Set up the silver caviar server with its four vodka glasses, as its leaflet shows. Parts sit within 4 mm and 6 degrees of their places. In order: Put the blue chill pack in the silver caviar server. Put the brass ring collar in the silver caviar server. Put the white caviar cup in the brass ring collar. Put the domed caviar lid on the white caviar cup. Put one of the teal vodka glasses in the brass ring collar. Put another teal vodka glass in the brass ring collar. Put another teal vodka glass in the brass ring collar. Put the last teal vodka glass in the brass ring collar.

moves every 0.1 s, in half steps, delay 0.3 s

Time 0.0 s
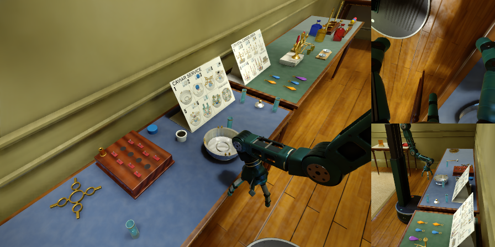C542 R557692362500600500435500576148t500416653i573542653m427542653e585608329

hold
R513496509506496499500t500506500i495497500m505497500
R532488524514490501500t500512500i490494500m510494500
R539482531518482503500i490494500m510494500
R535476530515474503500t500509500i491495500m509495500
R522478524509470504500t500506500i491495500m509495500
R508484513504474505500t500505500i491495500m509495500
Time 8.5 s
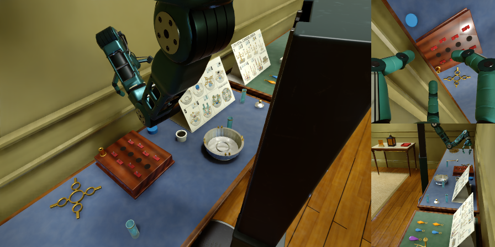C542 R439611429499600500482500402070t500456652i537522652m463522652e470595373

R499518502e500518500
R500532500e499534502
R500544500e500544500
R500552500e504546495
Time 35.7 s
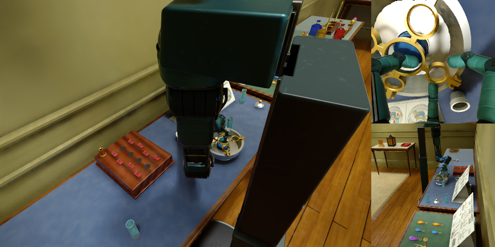C542 R525680419500600500400500493053t500466640i530518640m470517639e503640354

R500442500
R500446500
R500466500
hold
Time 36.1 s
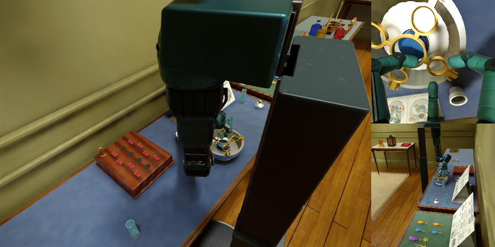C542 R525673419500600500400500493053t500466640i530518640m470517639e503640356

hold
hold
Rt500497502i502501502m498501502
Rt500486509i511506509m489506509
Rt500472513i526515514m474515514
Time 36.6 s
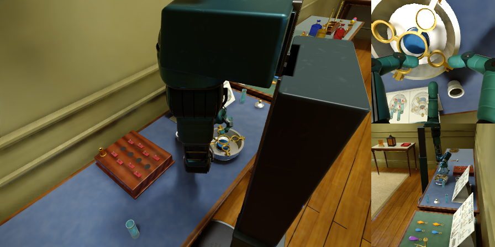C542 R525667419500600500400500493053t500466640i530518640m470517639e504639359

Rt500460510i532519511m467519511
Rt500465504i529517505m471517505
Ri520511499m480512499
Rt500490498
Rt500496499
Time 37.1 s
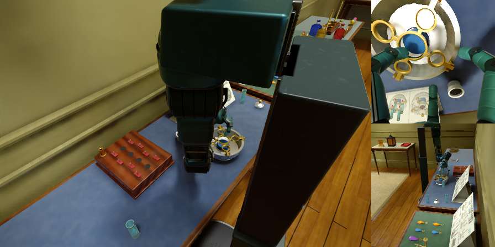C542 R525667419500600500400500493106t500439653i553531653m447531653e504639359

hold
hold
hold
R494488505500498500500t500510500i495497500m505497500
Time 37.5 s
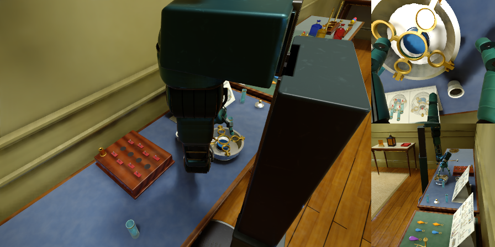C542 R525667419500600500400500493148t500416652i572542653m428542652e504639359

R483480513500494500500t500513500i490494500m510494500
R465488524500490500500t500512500i490494500m511494500
R445500534500486500500t500508500i490494500m510494500
R428502544500484500500t500506500i490494500m510494500
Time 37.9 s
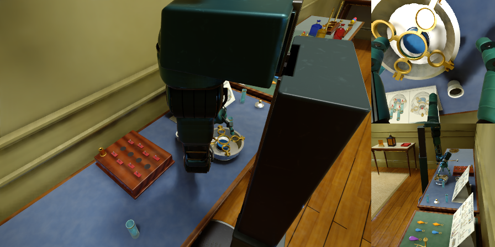C542 R525666419500600500400500492148t500417653i572541653m428541652e503639359

R418500552500484500500i490494500m510494500
R414504551500486503500t500505500i490494500m510494500
R413512545500490503500t500507500i490494500m510494500
R416526540502492501500t500508500i490494500m510494500
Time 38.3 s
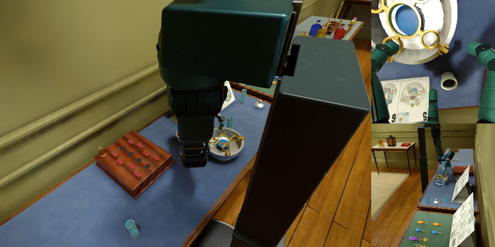C542 R514665426501600500401501483119t500431653i558534653m442534653e500637364

R422536535502494501500t500508500i490494500m510494500
R438536527t500508500i491495500m509495500
R456528520502498501500t500509500i496497500m504497500
R476516510t500509500i496498500m504498500
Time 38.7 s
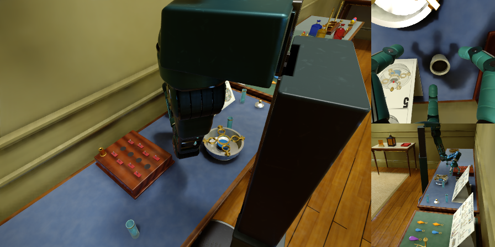C542 R495668437500600500403500475095t500439653i546527653m454527653e493633372

Rt500510500
Rt500503500i493496499m507496499
Rt500513497i480489494m520489494
R500502500t500503500i501500500m499500500
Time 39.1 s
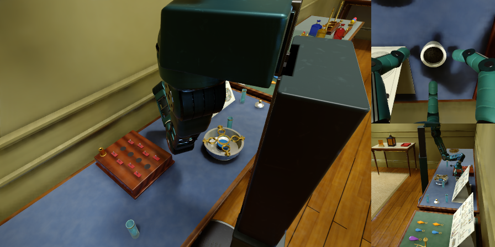C542 R485674441500600500404500473077t500449653i539522653m461522653e489631375

R502516501
R502532501
R501540498m495503501
R500540500499500502500t500503500i497498500m503498500
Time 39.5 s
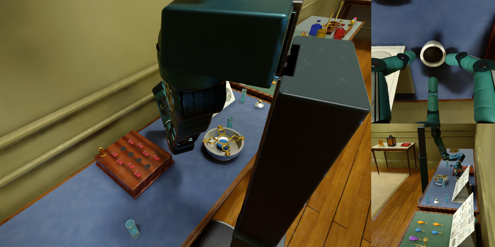C542 R485674441500600500404500473053t500459651i528516650m472516650e489631375

R500534500t500505500
R500526500500500500500t500505500
Rt500505500i496497500m504498500
R498504499t500505500i496497500m504498500
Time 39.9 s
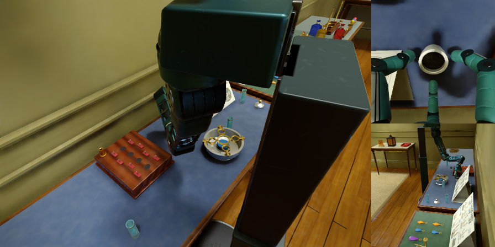C542 R485682441500600500404499473067t500458653i536521653m464521652e489632374

Rt500505500i496497500m504498500
Rt500505500i496497500m499500500
Rt500506498i493496498m507496498
Rt500512496i485491495m516491495
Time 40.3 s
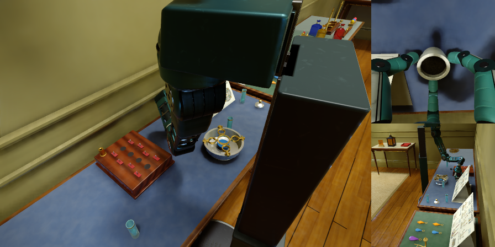C542 R485686441499600500404499473056t500464653i531518652m468518652e489632374

R500500500t500517494i479488491m523487491
Rt500516494
R500498500
R500488500
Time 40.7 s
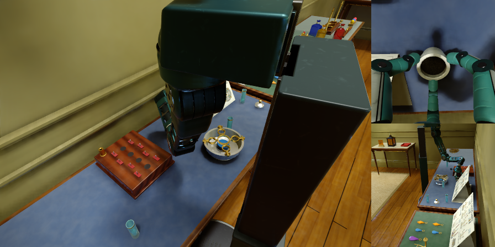C542 R485686441500600500404499473052t500467652i529517652m469518652e489632374

R503474500
R510460497500498500500
R521450491500496500500
R543442482500490500500
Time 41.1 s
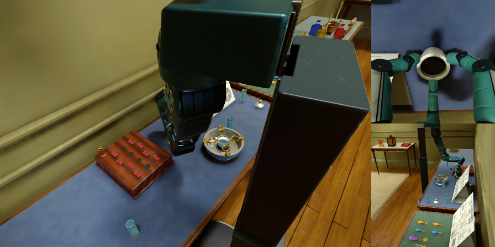C542 R485684441500600500404499473051t500467652i529517652m470517652e489632374

R560436475500486500500
R569432473500484500500
R572430473500484497500
R577440469500484497500
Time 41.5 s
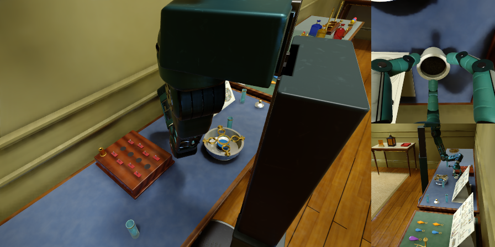C542 R490675439500600500405500469051t500467652i529517652m470517652e492633372

R582456466498484499500
R591474463500484500500
R593490461500484500500
R593502461498484499500
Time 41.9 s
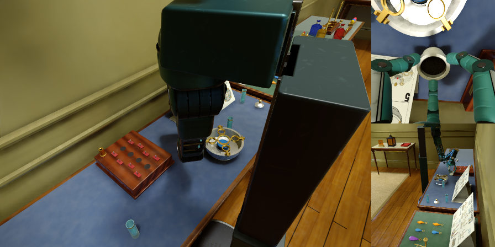C542 R508659432500600500410500457051t500467652i529517652m470517652e498635368

R589508463498486499500
R571514470501488498500
R550516479501492498500
R525510489
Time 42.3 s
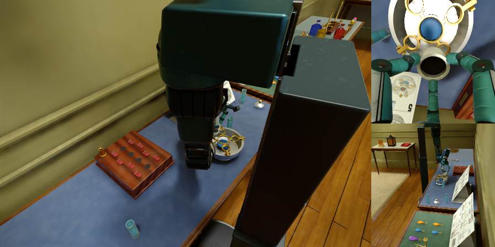C542 R528658424500600499416499446051t500467652i529517652m470517652e505638362

R508502496500498500500
hold
hold
R500516500i479489491
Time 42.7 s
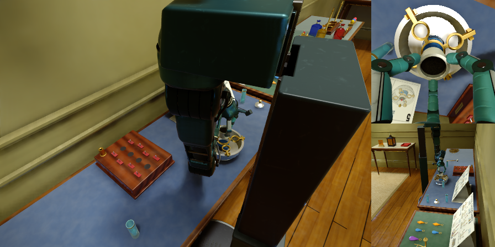C542 R537660420500600500418500442051t500467652i529517652m470517652e508639357

R500530500499500502500i479489491
R500532500i479490491
R500526500i479490491m521488491
R500528500i479490491
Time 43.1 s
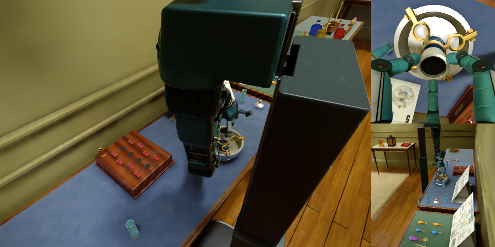C542 R537663420500600500419500442051t500467652i529517652m470517652e508639356

R498530499i479490492
R498526499i479490492
R500520500i479490492
Ri479490492
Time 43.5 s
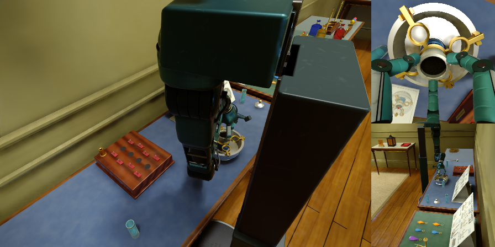C542 R537669420499600499419499442051t500467652i529517652m470517652e507640353

R500502500i479490492
Ri479490492m521489492
Ri479490492
Rt500512496i484492494m516491494
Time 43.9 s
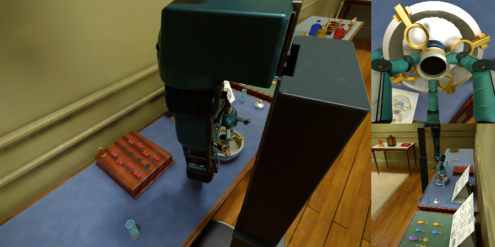C542 R537673420499600499419499442051t500467652i529517652m470517652e507640351

Rt500504499i494497499m506497499
Rt500499500i501500500m499500500
Rt500499500
Rt500498500i501501500m499501500
Rt500498500i502501500m498501500
Rt500494500i505503500m495503500
Rt500493500i507504500m494503500
Ri505503500m496502500
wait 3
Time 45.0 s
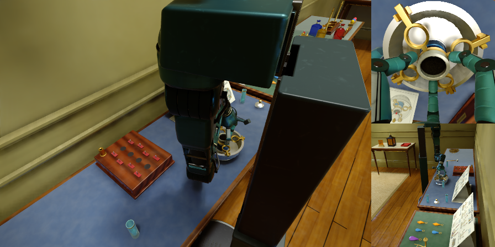C542 R537673420499600499419499442061t500461652i533519653m465520652e507640351

R500496500t500503500i497499500m502499500
R500478500t500508500i493496500m507496500
R503460500500502500500t500512500i489494500m510494500
R512454504500508500500t500512500i489494500m510494500
R526456509500514500500t500512500i489494500m510494500
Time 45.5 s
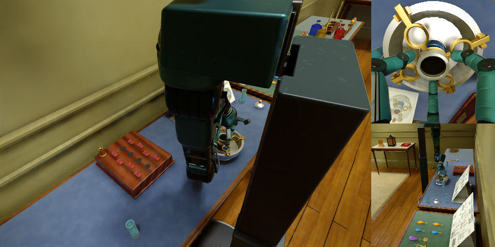C542 R537672420499600499419499442067t500459652i536521653m464521652e507640351

R542452513500524500500t500502500i498499500m502499500
R554446514498530499500t500505498i493496497m507496497
R559442518498532499500t500502500i498499500m502499500
R557444517500532500500t500504500i496498500m503498500
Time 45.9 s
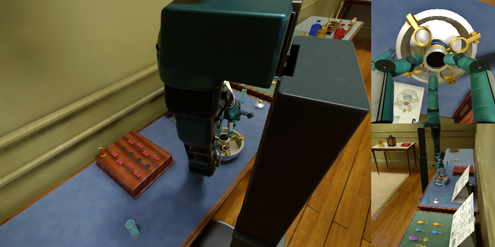C542 R541662421499600500415499448039t500473652i524514653m475514653e509639357

R547454514501528498500m502499501
R533466509501520498500t500500501i499500500m501500500
R518482506500510500500t500506498i491495497m508495497
R506494502t500501500i499500500m501499500
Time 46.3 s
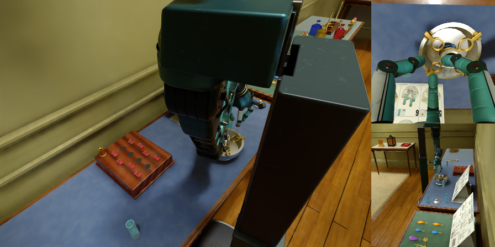C542 R553650425499600500405499470032t500476652i521512652m478513652e516634370

Rt500504498i495497498m505497498
Rt500498501i503502502m498501502
hold
B498500504
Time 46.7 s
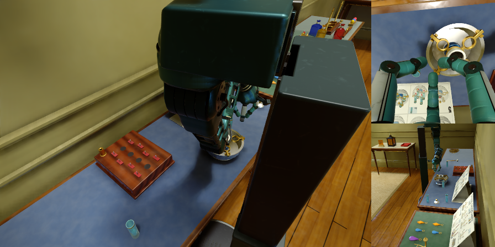C542 R556647426499600500403499476023t500479651i516509651m482510651e519631374

B494500511
B490500519
B486500527
B483499534
B479499542
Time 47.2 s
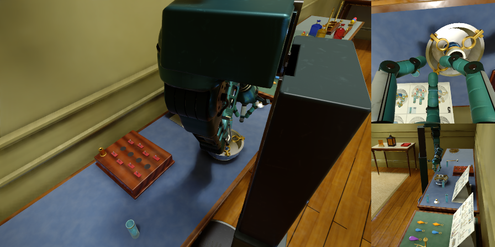C542 R556647426500600500403500475027t500478652i519511653m481511653e519631374

R498500499 B475499548
B471499554
B469498560
B466498565
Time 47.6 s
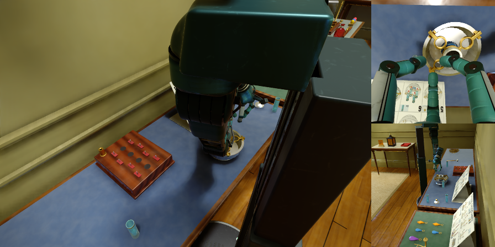C542 R553647426500600500406500467027t500478652i519511653m481511653e521631371

B463498570
B461497573
B460497579
B458497580
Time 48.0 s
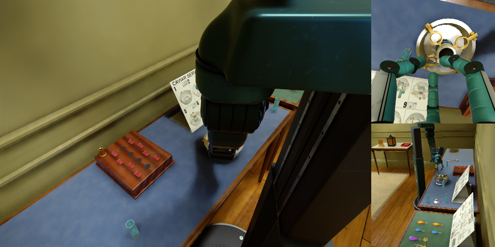C542 R547647425500600500414500450027t500478652i519511653m481511653e526631365

R499500502 B457497581
R499500502 B456496584
B456496584
B456496582
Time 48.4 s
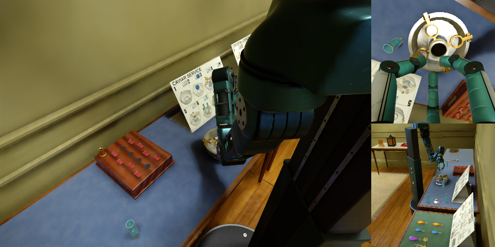C542 R541647423499600500425500433027t500478652i519511653m481511653e533631360

B456496581
B457496581
B458496578
B460497575
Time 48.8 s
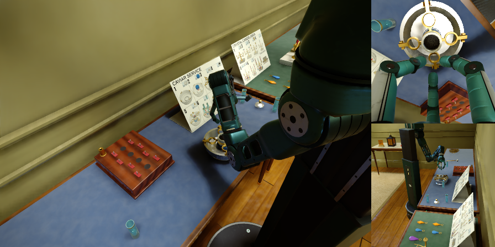C542 R533647419499600500447500415027t500478652i519511653m481511653e542631356

B461497572
B464497569
B466497564
B469498557
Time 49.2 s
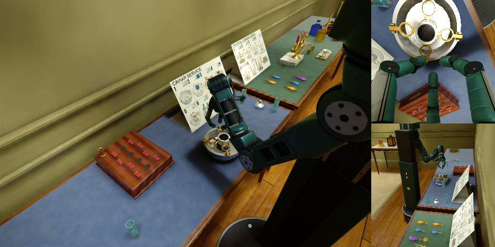C542 R528647413499600500469500405027t500478652i519511653m481511653e552631354

B472498551
B476498546
R500500500 B479498539
B483499532
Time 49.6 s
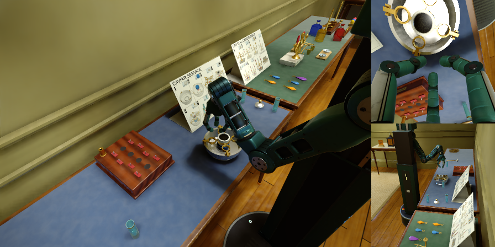C542 R525647408500600500488500401027t500478652i519511653m481511653e560631355

B487499525
B491499519
B495499512
R500500500 B497499504
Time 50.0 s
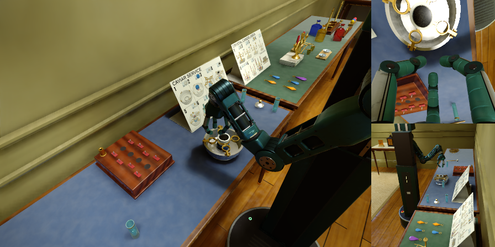C542 R524647405500600500500500400027t500478652i519511653m481511653e565631356

B492499498
B482499492
B471499482
B461500472
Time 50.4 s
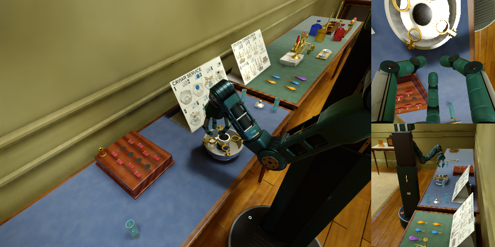C542 R524647404500600500504500400027t500478652i519511653m481511653e567631357

R506498509 B452501465
R504500505500502500500 B444502461
R502500501 B438503458
B435503457
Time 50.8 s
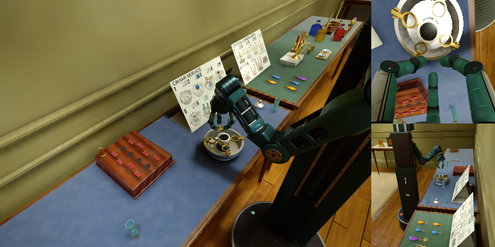C542 R532647415500600500501500400027t500478652i519511653m481511653e574631367

B433503458
B432504458
B433504459
B436504463
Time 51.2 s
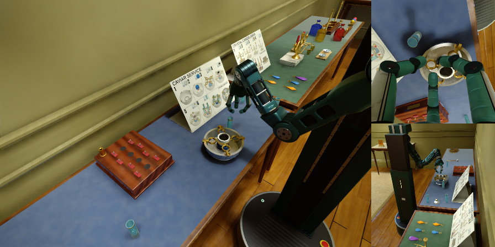C542 R556647443500600500490500401027t500478652i519511653m481511653e592631391

B441503467
B449503472
B457502477
B466502483
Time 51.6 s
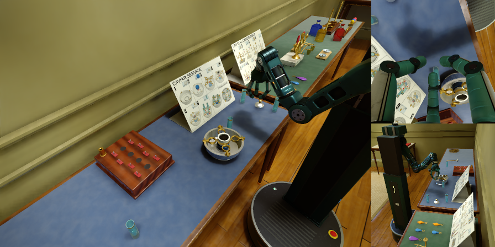C542 R586647472500600500478500402027t500478652i519511653m481511653e616631415

R495500496 B476502489
R495500496 B487502495
hold
hold
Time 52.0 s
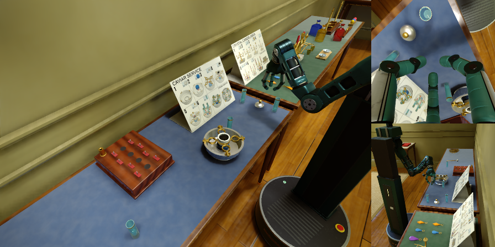C542 R608647488500600500471500404027t500478652i519511653m481511653e633631430

hold
hold
hold
R500518517500508500500 B500500500
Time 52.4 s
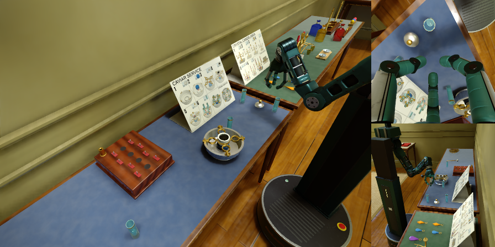C542 R611647490500600500470500405027t500478652i519511653m481511653e636631432

R493540530500516500500
R487560545500524500500
R486572557502532501500
R487578562502534501500
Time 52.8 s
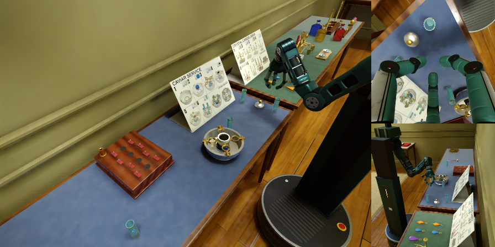C542 R611649492500600500468500405027t500478652i519511653m481511653e636631432

R488576561502532501500
R491562550502526501500
R494546535502520501500
R496524519503512500500
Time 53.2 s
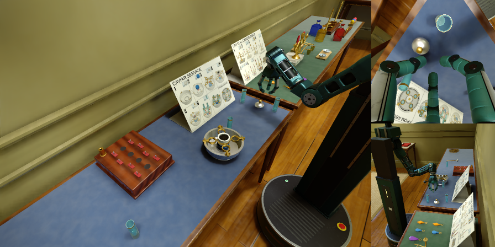C542 R608663502500600499449499414027t500478652i519511653m481511653e634628436

hold
hold
hold
R498518499
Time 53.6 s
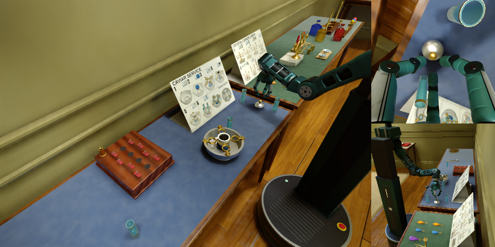C542 R607674511500600500436500423027t500478652i519511653m481511653e631624442

R497536498
R497544498
R498542499t500502500i497498500m503498500
R500536500t500504500i495497500m505497500
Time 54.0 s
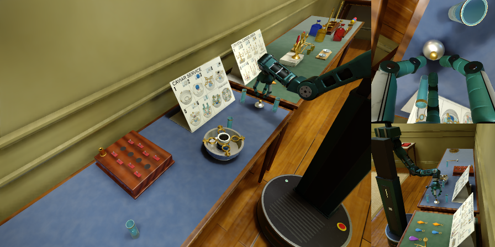C542 R607675511500600501436500423027t500478652i519511653m481511653e631624442

R501528498t500504500
R500514500t500504501i495497500m505497500
Rt500504501i495497500m505497500
Rt500505500i495497500m505497500
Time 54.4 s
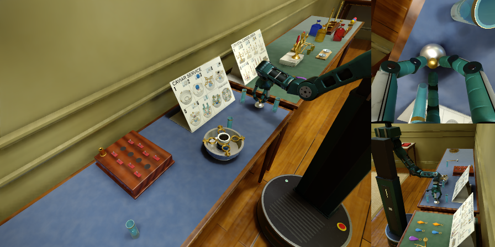C542 R606684510500600500436500423023t500479652i517510653m483510653e631624441

Rt500502499i497498499m502499499
Rt500506496i491495494m508495495
Rt500511494i485491490m514492491
Rt500514493i482490489m517490489
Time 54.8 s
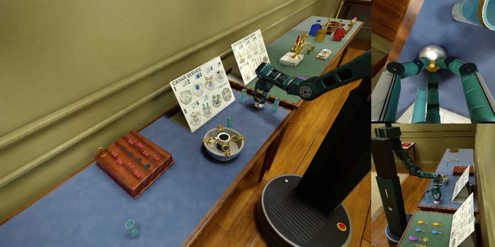C542 R606686510500600500436500423015t500483654i513508654m487508654e631624441

hold
hold
R502486501
R500472497
